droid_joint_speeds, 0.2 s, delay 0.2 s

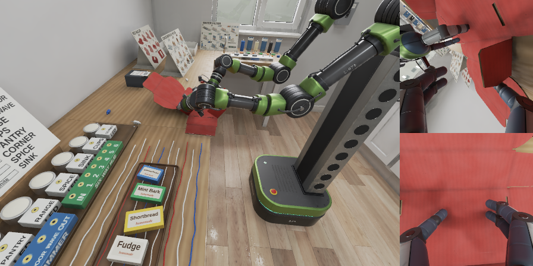R joints -16 23 84 29 -75 95, 684 -24 24, 46 -7 -89, 1 -100 9, 70, tips 0 -44 146, 12 43 147, -12 43 147. L joints 6 32 66 41 -62 -124, 742 88 99, 17 -95 -28, 74 31 -60, 78, tips 0 52 144, 12 -43 147, -12 -43 147. Torso joints 550. Base. Camera 637 887 506, 4 -79 -62, -100 -8 4

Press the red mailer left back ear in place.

[0.00, 0.00, 0.01, 0.00, 0.00, 0.00, 0.43, 0.000, 0.000, 0.000, 0.000, 0.000, 0.000, 0.000, 0.000, 0.000, 0.03, -0.13, 0.59, -0.09, -0.36, 0.68, 0.42, 0.000, -0.026, 0.002, 0.000, 0.000, 0.000, 0.000, 0.000, 0.000, 0.000, 0.000, 0.000, 0.00]
